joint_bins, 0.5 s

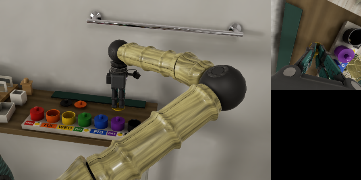R joints 128 49 56 106 -68 -80 -47, 714 -264 71, 1 0 -100, -100 -9 -1, 10. Torso joints 418. Camera -300 -463 714, 87 11 -49, 16 -99 5

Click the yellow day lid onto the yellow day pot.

136 108 141 151 142 132 168 0 128
